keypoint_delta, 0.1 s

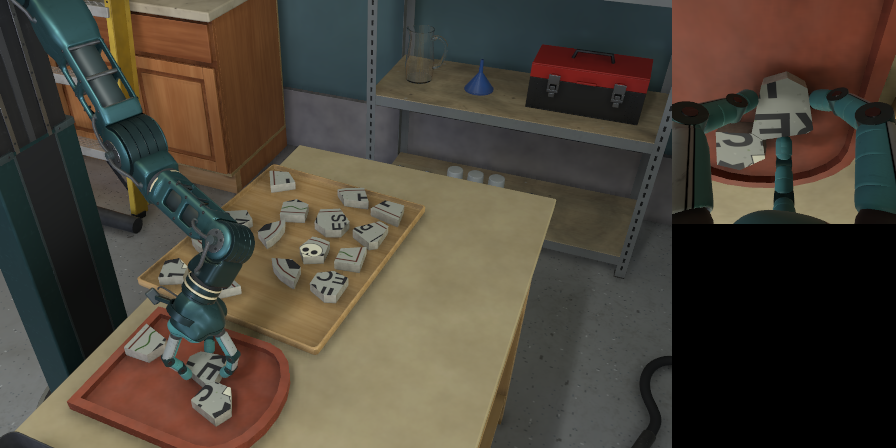R -238 862 785, 0 100 0, 84 0 54, 56, tips 0 -37 152, 32 18 153, -31 18 152. Base. Camera 899, -1 59 81, 100 2 0

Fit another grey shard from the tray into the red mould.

R508470508497501497504500506t500496500i503502500m497502500 B500500500
